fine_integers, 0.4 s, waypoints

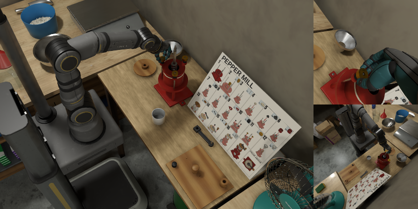R 460 58 198, -1 0 -100, 98 21 -1, 17, tips 10 25 104, 18 55 105, 3 54 105. Base. Camera -64 -731 1183, 31 49 -81, 84 -53 0
46050,5752,19776,-19744,-24342,89,1739,967,2459,10390,1803,5512,10512,312,5403,10496,0,0,0

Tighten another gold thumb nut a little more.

46129,5813,19830,-24625,-19578,-92,163,1629,4190,9771,1708,4287,10108,415,4646,10203,2,-1,1
